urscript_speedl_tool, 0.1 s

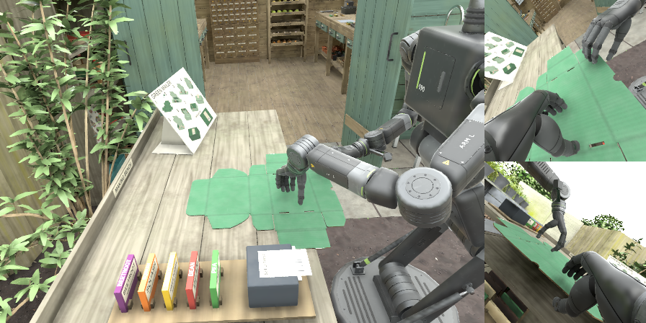R 277 647 968, -61 75 -24, -71 -66 -27, 50, tips 15 14 124, 21 79 125, 4 80 125, -12 80 122, -28 82 109. L 138 620 824, 2 100 -9, 22 -9 -97, 66, tips 15 -6 125, 21 -87 125, 4 -88 126, -12 -88 122, -28 -90 109. Base. Camera 1519, -3 51 86, 100 5 0

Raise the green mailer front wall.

speedl(in_tool([-0.008, 0.003, 0.041, -0.27, 0.01, 0.00]), a=5) # right
rq_move(121) # right
set_thumb([0.000, 0.000, 0.000]) # right
set_index([0.000, 0.000, 0.000]) # right
set_middle([0.000, 0.000, 0.000]) # right
set_ring([0.000, 0.000, 0.000]) # right
set_little([0.000, 0.000, 0.000]) # right
speedl(in_tool([0.011, -0.048, 0.021, 0.04, -0.03, 0.18]), a=5) # left
rq_move(78) # left
set_thumb([0.000, 0.000, 0.000]) # left
set_index([0.000, 0.000, 0.000]) # left
set_middle([0.000, 0.000, 0.000]) # left
set_ring([0.000, 0.000, 0.000]) # left
set_little([0.000, 0.000, 0.000]) # left
set_base([0.000, 0.000, 0.00])
